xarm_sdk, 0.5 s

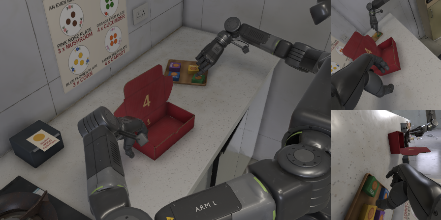R 572 -388 65, 57 14 -81, -25 97 0, 46, tips 15 5 125, 15 88 125, 6 43 74, -10 40 66, -21 39 59. L 461 182 121, 2 -14 -99, -17 98 -14, 40, tips 15 -19 124, 24 -74 125, 6 -74 125, -10 -40 66, -21 -39 60. Base. Camera 14 676 777, 45 -65 -62, -82 -57 0
right.set_servo_cartesian([571.9, -387.8, 64.9, -179.8, 35.9, -165.4])
right.set_gripper_position(404)
right.move_thumb(14.9, 5.0, 124.6)
right.move_index(14.6, 87.9, 125.3)
right.move_middle(5.8, 43.5, 74.4)
right.move_ring(-10.3, 40.2, 66.0)
right.move_little(-21.1, 38.8, 59.3)
left.set_servo_cartesian([460.9, 181.8, 121.0, -172.2, -0.3, -170.1])
left.set_gripper_position(351)
left.move_thumb(14.9, -19.3, 124.2)
left.move_index(23.9, -73.9, 125.3)
left.move_middle(6.2, -73.8, 124.9)
left.move_ring(-10.0, -39.8, 66.2)
left.move_little(-21.3, -39.0, 59.6)
base.move(0.0, 0.0, 0.0)

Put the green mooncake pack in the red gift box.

right.set_servo_cartesian([572.1, -388.1, 32.4, -179.8, 35.9, -165.4])
right.set_gripper_position(320)
right.move_thumb(14.9, 10.9, 124.6)
right.move_index(14.6, 78.5, 125.3)
right.move_middle(5.8, 43.5, 74.5)
right.move_ring(-10.5, 40.4, 66.2)
right.move_little(-20.6, 38.8, 59.3)
left.set_servo_cartesian([460.8, 181.9, 121.0, -172.1, -0.4, -170.1])
left.set_gripper_position(355)
left.move_thumb(14.6, -19.2, 123.9)
left.move_index(23.6, -74.6, 125.5)
left.move_middle(6.1, -74.6, 125.1)
left.move_ring(-10.0, -39.8, 66.0)
left.move_little(-21.2, -39.2, 59.5)
base.move(0.0, 0.1, 0.0)
